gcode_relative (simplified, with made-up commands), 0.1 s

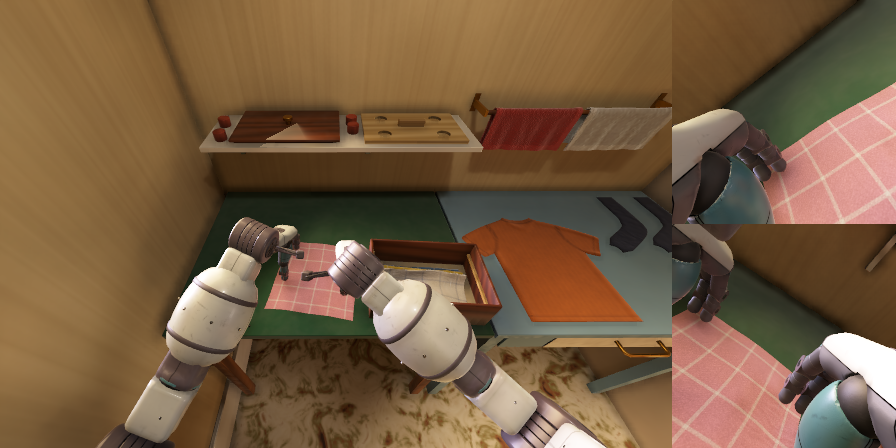R 598 -27 52, 5 -1 -100, 100 -7 5, 72, tips 21 12 153, 30 104 155, 6 104 155. L 671 144 30, 0 1 -100, -99 12 0, 97, tips 21 1 154, 30 -117 155, 6 -117 155. Base. Head 0 46. Camera 187 0 683, 70 0 -72, 0 -100 0

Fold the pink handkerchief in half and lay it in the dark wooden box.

T1 G91 G1 X3.3 Y-2.2 Z0.9 A0.1 B0.7 C-1.0 S53.1
T1 M100 (thumb) 0.0 3.1 0.0
T1 M100 (index) 0.0 -3.3 0.0
T1 M100 (middle) 0.0 -3.5 0.0
T2 G91 G1 X-0.2 Y-1.0 Z-2.7 A0.0 B0.0 C0.0 S97.0
